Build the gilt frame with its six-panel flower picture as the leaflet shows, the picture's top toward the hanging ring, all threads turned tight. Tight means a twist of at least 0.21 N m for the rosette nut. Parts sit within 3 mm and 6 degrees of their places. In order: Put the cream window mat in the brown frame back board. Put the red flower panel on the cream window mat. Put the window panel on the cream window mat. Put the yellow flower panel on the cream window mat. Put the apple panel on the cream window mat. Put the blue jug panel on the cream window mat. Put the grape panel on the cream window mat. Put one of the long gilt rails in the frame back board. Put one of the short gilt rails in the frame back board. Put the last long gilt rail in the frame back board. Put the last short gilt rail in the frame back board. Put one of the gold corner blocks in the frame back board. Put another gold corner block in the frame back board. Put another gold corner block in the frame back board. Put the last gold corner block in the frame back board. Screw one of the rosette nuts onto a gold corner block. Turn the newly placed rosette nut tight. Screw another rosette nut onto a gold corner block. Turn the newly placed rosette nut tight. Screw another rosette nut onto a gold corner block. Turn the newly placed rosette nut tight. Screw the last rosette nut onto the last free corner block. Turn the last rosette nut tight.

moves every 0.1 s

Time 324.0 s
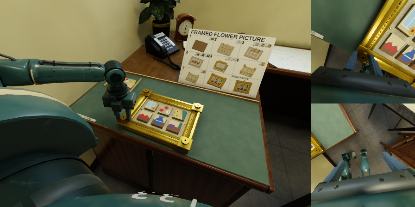C543 R583562269500600500580500440110e618519203 L464619350501600499600499498034e396547320 E537543

L500500500501443500500
L500500500501443500500
L500500500500442499500
L500500500500442499500
L500500500500442500500
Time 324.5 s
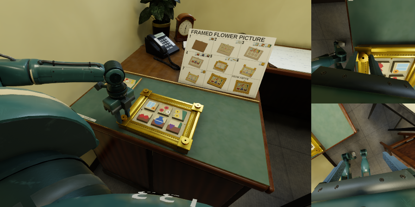C543 R583562269500600500580500440110e618519203 L464619350501600500553500584034e396546320 E537543

L500500500500448500466
L500500500500473500500
L500500500500503500500
L500500500500532500500
L500500500500549500500
